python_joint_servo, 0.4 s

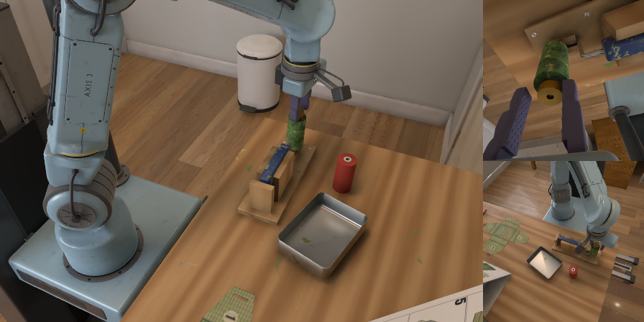R joints -31 12 13 106 -24 75 -148, 373 284 939, -1 -1 -100, -13 -99 1, 34. Torso joints 346. Camera 559 -365 1419, -32 67 -67, 91 42 -1
arm.servo_j([-0.543, 0.209, 0.231, 1.847, -0.418, 1.301, -2.578])
arm.gripper.move(0.034)
torso.move(0.346)

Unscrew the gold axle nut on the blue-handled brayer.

arm.servo_j([-0.592, 0.184, 0.180, 1.873, -0.395, 1.285, -2.095])
